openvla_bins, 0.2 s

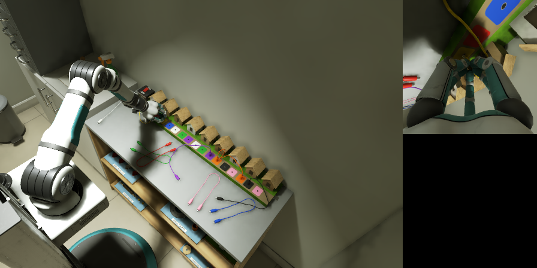R -219 -100 1551, 49 27 83, 74 -64 -23, 11, tips 0 -14 147, 13 -4 146, 8 11 146, -8 11 146, -13 -4 146. Base. Camera 1203, 6 -64 -77

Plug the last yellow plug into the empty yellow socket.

125 130 128 141 145 115 0 128 128 128 128 128 128 127 128 129 128 128 128 128 128 128 128 128 128
